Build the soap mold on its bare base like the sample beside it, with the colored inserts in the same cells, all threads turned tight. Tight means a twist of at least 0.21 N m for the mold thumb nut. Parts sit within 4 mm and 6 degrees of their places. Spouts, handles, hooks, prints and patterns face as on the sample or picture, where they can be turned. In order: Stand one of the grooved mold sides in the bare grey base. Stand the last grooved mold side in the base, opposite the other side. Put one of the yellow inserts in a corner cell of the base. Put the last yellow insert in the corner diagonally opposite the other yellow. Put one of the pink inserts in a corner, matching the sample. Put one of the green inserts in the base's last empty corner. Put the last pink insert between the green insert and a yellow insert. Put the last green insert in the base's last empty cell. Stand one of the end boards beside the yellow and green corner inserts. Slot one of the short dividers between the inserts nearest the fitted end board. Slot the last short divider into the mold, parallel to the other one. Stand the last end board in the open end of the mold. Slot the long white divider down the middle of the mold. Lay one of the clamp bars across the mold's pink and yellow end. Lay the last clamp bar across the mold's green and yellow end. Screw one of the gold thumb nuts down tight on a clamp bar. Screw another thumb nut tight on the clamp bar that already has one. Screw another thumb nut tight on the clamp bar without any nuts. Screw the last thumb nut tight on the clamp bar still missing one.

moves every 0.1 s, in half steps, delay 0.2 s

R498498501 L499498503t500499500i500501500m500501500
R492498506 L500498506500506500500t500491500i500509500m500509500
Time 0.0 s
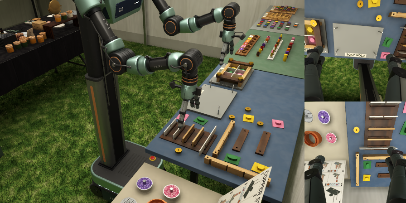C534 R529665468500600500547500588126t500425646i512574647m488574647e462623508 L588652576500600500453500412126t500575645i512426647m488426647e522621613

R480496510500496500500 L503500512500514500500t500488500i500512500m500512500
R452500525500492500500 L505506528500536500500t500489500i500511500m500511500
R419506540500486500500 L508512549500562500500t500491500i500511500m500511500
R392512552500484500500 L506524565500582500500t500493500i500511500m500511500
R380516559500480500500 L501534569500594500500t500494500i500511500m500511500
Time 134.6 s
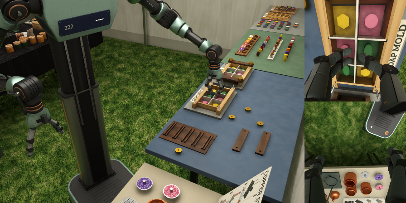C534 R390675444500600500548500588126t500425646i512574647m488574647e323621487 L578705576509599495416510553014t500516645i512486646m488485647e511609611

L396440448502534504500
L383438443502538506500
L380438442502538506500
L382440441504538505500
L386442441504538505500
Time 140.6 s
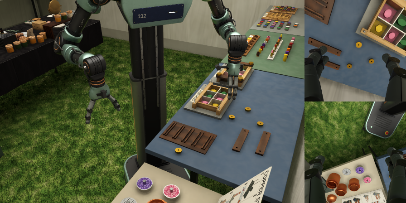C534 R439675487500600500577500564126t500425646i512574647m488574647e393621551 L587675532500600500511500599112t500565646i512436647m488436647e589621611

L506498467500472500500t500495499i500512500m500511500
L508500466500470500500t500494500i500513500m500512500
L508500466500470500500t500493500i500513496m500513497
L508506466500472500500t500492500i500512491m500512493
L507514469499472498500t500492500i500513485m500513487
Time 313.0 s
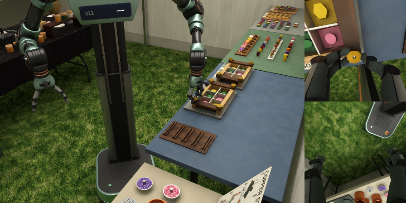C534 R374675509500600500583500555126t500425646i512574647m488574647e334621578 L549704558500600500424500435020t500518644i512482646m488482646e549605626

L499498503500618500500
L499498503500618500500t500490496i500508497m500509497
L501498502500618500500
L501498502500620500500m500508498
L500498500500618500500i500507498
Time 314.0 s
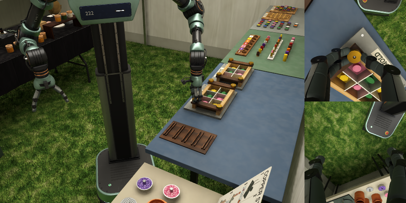C534 R374675509500600500583500555126t500425646i512574647m488574647e334621578 L549704559500600500495500600020t500519645i512482646m488482646e549604626

L499500498500618500500t500488496i500509497m500509497
L499498498500618500500t500490496i500507497m500508497
L499498498500616500500t500488495i500508497m500509497
L499500498500618500500
L499500498500618500500t500492497i500506498m500506498
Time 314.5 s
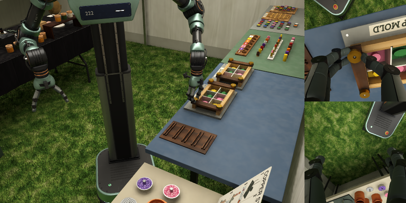C534 R374675509500600500583500555126t500425646i512574647m488574647e334621578 L549704559500600500579500562020t500519645i512482646m488482646e550604626

L499498498500618500500t500491497i500507498m500507498
L499498498500616500500t500488495i500509497m500509497
L499500498500618500500t500491497i500507498m500507498
L497500499500616500500t500493497i500505498m500506498
L497498499500618500500t500497499i500502499m500502499
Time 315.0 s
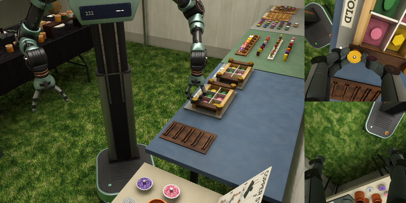C534 R374675509500600500583500555126t500425646i512574647m488574647e334621578 L549705558500600500592500461020t500519645i512482646m488482646e550604626

L497498499500614500500t500501500i500499500m500499500
L497500499500578500500t500502500i500498500m500498500
L498500501499534498500t500503500i500497500m500497500
Lt500503500m500497500
Li500498500
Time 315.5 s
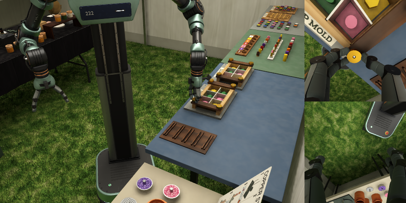C534 R374675509500600500583500555126t500425646i512574647m488574647e334621578 L549705558500600500521500402023t500520645i512480646m488481646e549605626

L500498500m500498500
Lt500501500m500498500
L500498500500482500500t500502500i500499500
L501500502500440500500t500502501
L501500502500402500500
L501498502500386500500
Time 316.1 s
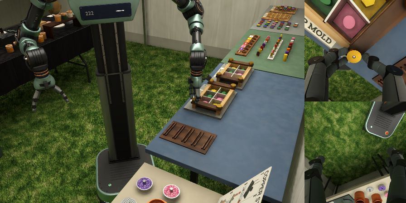C534 R374675509500600500583500555126t500425646i512574647m488574647e334621578 L549705558500600500527500404030t500524645i512477646m488476647e549605626

L501498502500384500500i500499500
L501498502500382500500
L499498503500382500500
L499498503500382500500
L499500503500382500500
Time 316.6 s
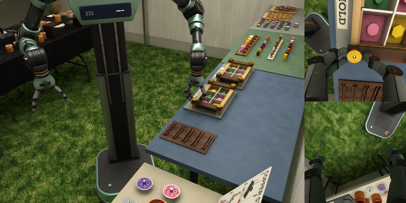C534 R374675509500600500583500555126t500425646i512574647m488574647e334621578 L549705558500600500593500463032t500525646i512476646m488476647e549605626

L499500503500384500500
L498498501500384500500
L498498501500382500500
L498498501500384500500
L498500501500384500500
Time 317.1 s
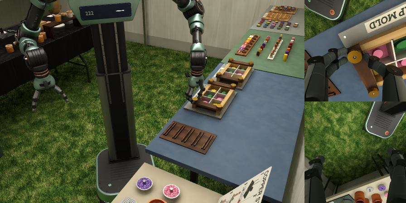C534 R374675509500600500583500555126t500425646i512574647m488574647e334621578 L549705559500600500578500563032t500525646i512476646m488476647e549604626

L496498502500384500500
L496498502500382500500
L498498501500382500500
L500500500500384500500
L498500501500386500500
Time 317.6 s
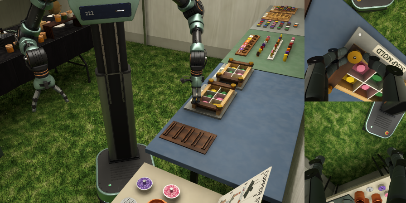C534 R374675509500600500583500555126t500425646i512574647m488574647e334621578 L549704559500600500483500599032t500525646i512476646m488476647e549604626

L497498499500382500500
L497498499499382498500
L499498498499384498500
L500500500500382500500
L500500500500384500500
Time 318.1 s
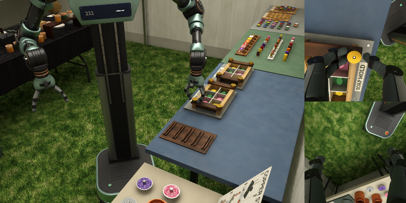C534 R374675509500600500583500555126t500425646i512574647m488574647e334621578 L548705559500600500406500535032t500525646i512476646m488476647e549604626

L500498500500382500500
L499498498500384500500t500495500i500504500m500505500
L502498499500384500500
L502500499500390500500t500495500i500504500m500505500
L500498500500426500500t500496500i500504500m500501500
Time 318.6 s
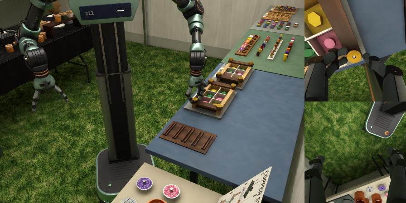C534 R374675509500600500583500555126t500425646i512574647m488574647e334621578 L548705558500600500424500435031t500524646i512476646m488477647e549605626

L498498501500474500500t500496499i500502500m500503499
L498498501500536500500t500489496i500507498m500509497
L498500501500586500500t500483492i500513495m500514495
L499500503500612500500t500486494i500511496m500511496
L499498503500620500500t500492497i500506498m500507498
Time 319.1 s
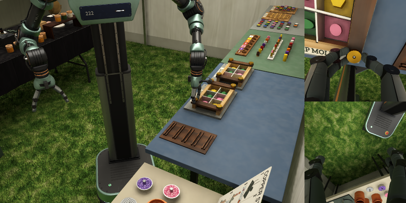C534 R374675509500600500583500555126t500425646i512574647m488574647e334621578 L549705558500600500450500413021t500518645i512480646m488481646e549605626

L499498503500618500500
L499498503500616500500
L499498503500616500500
L501498502500616500500
L501498502498620501500
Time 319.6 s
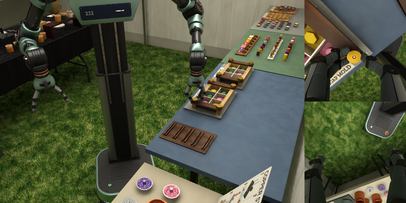C534 R374675509500600500583500555126t500425646i512574647m488574647e334621578 L548705559500600500400500491020t500518645i512481646m488482646e548605626

L501498502498618501500
L500498500500616500500
L500498500500616500500
L502498499500618500500
L502498499500618500500t500490496i500507498
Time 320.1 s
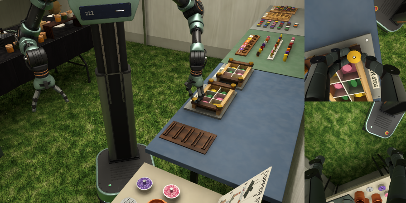C534 R374675509500600500583500555126t500425646i512574647m488574647e334621578 L549705559500600500452500588020t500518645i512481646m488482646e549604626

L500498500500618500500t500491497i500506498m500506498
L499498498500618500500
L499498498500618500500
L499498498500618500500
L499498498500618500500t500489496i500508498m500508498
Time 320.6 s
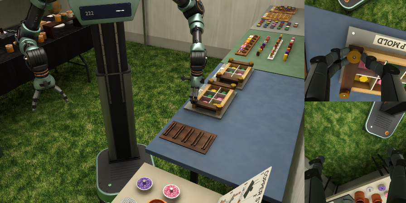C534 R374675509500600500583500555126t500425646i512574647m488574647e334621578 L549705559500600500544500590020t500518645i512481646m488482646e549604626

L499498498500618500500t500490496i500506498m500506498
L499498498500618500500t500491497
L497498499500620500500
L497498499500618500500t500492497
L497498499500618500500m500505498
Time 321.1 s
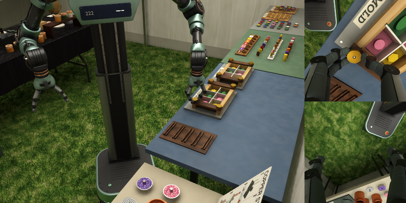C534 R374675509500600500583500555126t500425646i512574647m488574647e334621578 L549705559500600500600500495020t500518645i512481646m488482646e549605626

L497498499500618500500t500492497i500505498
L497498499500620500500t500497499i500502499m500502499
L497498499500616500500t500501500i500499500m500499500
L498498501500586500500t500502500i500498500m500498500
L498498501500540500500t500503500i500497500m500497500
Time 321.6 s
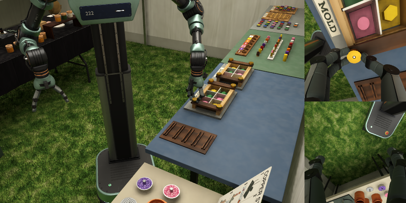C534 R374675509500600500583500555126t500425646i512574647m488574647e334621578 L549705558500600500544500410021t500519645i512480646m488481646e549605626

Lt500504500i500497500m500497500
hold
L501500502500498500500i500499500
L501500502500468500500t500502500m500499500
L501500502500424500500m500499500
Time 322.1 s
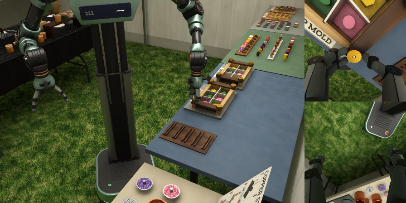C534 R374675509500600500583500555126t500425646i512574647m488574647e334621578 L549705558500600500518500402029t500523645i512477646m488478646e549605626

L501498502500396500500
L501498502500386500500
L499498503500386500500m500499500
L499500503500390500500
L501498502500386500500
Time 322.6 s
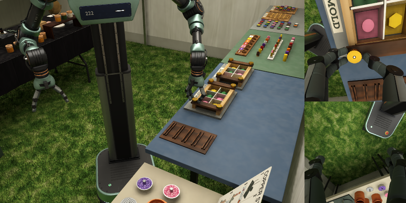C534 R374675509500600500583500555126t500425646i512574647m488574647e334621578 L549705558500600500581500441031t500525645i512477646m488477646e549605626

L501498502500386500500
L499498503500388500500i500499500
L498500501500388500500
L498500501500386500500
L498498501500388500500
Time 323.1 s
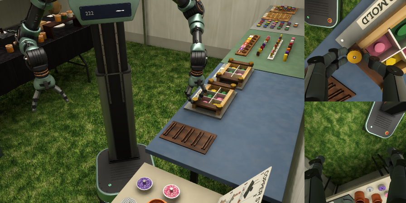C534 R374675509500600500583500555126t500425646i512574647m488574647e334621578 L549705559500600500593500538032t500525645i512476646m488476646e549604626

L497498503500388500500
L499498503500388500500
L498498501500388500500
L498498501500386500500t500499500i500501500m500501500
L497500499500388500500t500490500i500509500m500509500
